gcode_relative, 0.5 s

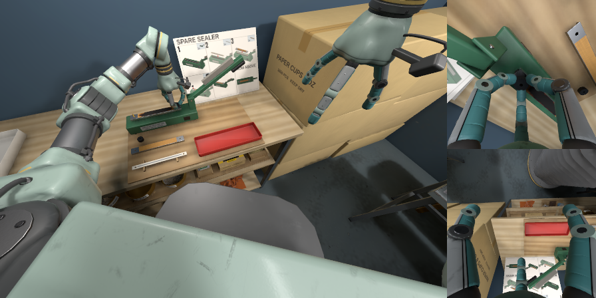R 423 -160 329, 0 0 -100, 0 100 0, 142, tips 0 -82 147, 71 41 147, -71 41 147. L 593 342 97, 0 0 -100, -95 -31 0, 19, tips 0 17 146, 15 -9 146, -15 -9 146. Base. Camera 97 15 544, 55 12 -83, 21 -98 0

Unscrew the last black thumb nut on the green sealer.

T2 G91 G1 X-0.3 Y-0.1 Z0.5 A0.0 B0.0 C-17.8 S28.0
T2 M100 (thumb) 0.0 27.1 12.5
T2 M100 (index) 32.9 -15.5 19.7
T2 M100 (middle) -30.6 -18.9 18.9
